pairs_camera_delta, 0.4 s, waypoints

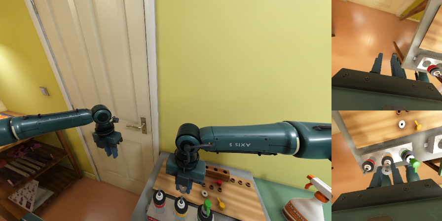R 60 261 376, 0 91 42, 95 13 -29, 25. L -247 202 511, 0 90 43, 95 13 -28, 24. Base. Camera 588, 0 -91 -42

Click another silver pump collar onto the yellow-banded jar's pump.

R: position x=-4 y=+18 z=-4 rotation rx=+0.1 ry=+0.0 rz=+0.0 grip=-13 | L: position x=+0 y=+0 z=+0 | base forward=+0 left=+0 turn_left=+0.0
